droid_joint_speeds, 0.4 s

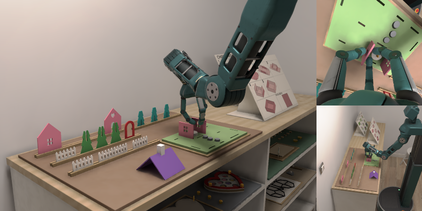R joints 25 24 87 -45 -101 -126, 414 -258 870, -20 -2 -98, 12 99 -5, 20, tips 0 -19 152, 16 9 152, -16 9 152. Torso joints 692. Base. Camera -107 744 1193, 56 -80 -23, -82 -57 -1

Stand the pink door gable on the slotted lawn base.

[-0.05, 0.07, 0.13, -0.02, -0.13, -0.12, 0.86, 0.000, 0.000, 0.000, 0.000, 0.000, 0.000, 0.000, 0.000, 0.000, 0.000, 0.000, 0.000, 0.000]
